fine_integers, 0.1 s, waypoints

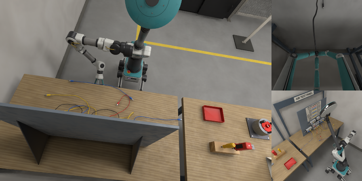R 426 -353 428, 72 1 -69, 34 87 36, 14, tips 0 -12 201, 9 7 198, -14 8 200. Base. Camera 1122 -71 1964, -45 7 -89, -10 99 13
42637,-35329,42832,6002,22733,2666,1356,0,-1230,20142,897,673,19849,-1383,813,19958,0,0,0

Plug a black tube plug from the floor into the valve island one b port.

42642,-35366,42823,6005,22730,2656,0,0,-542,19849,323,-195,19550,-1377,750,19992,9,1,3
